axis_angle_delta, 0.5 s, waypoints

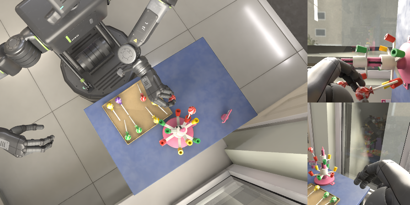R 402 -329 1063, 22 63 -74, 93 8 35, 47, tips 15 16 124, 23 77 126, 7 78 125, -10 40 66, -21 39 60. L 574 70 959, 67 47 -58, -71 64 -30, 20, tips 15 -30 124, 23 -66 125, 6 -65 125, -10 -43 56, -22 -42 51. Camera 667 -87 1899, -13 10 -99, 67 74 -1

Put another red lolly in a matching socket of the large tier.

right position: 0.0 0.0 -0.1; gripper: 4.7; middle: 0.0 0.0 0.0; ring: 0.0 0.0 0.0; little: 0.0 0.0 0.0
left position: 1.8 1.8 0.6; rotation: 0.12 -0.77 0.63 16.9; gripper: 0.5; thumb: 0.2 -1.7 -0.5; index: -0.1 1.0 -0.3; middle: 0.1 0.8 -0.3; ring: 0.0 0.0 0.0; little: 0.0 0.0 0.0
